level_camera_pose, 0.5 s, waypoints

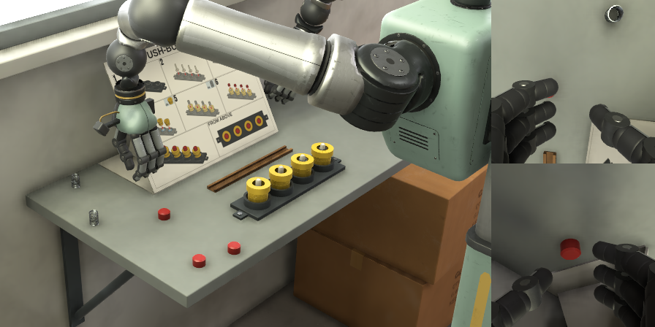R 100 879 1945, -42 86 -28, 48 -5 -88, 37, tips 0 -28 145, 23 26 146, 0 26 147, -23 26 147. L -194 827 1445, 6 100 -4, -74 7 67, 30, tips 0 24 144, 23 -22 146, 0 -23 147, -23 -23 146. Base. Camera 942, 1 49 87, 100 -3 0
R525720736458586472548495412037t500500500i500500500m500500500r500500500 L451707611506600496426507567030t500500500i500500500m500500500r500500500 B500500500

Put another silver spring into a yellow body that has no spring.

Rr500500501 L429714602504600496426506567030
